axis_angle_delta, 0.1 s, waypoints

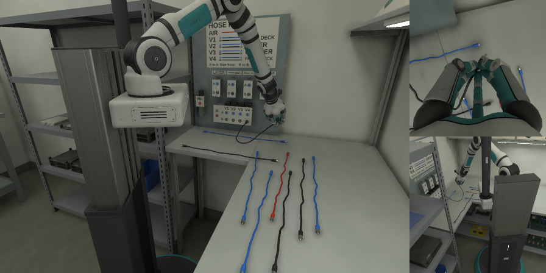R 623 413 156, 41 37 -83, 4 -92 -40, 10, tips 0 -13 147, 12 -4 146, 7 10 147, -7 12 147, -13 -5 147. Base. Camera 224 -713 530, 1 93 -37, 100 -2 -2

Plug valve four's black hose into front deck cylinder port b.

position: -0.4 0.3 0.3; rotation: 0.66 0.63 0.40 0.9; gripper: 0.0; thumb: 0.0 0.0 0.0; index: -0.1 0.1 -0.1; middle: 0.0 0.0 0.0; ring: 0.1 -0.9 -0.4; little: 0.5 0.8 -0.4
base: 0.0 0.0 0.0
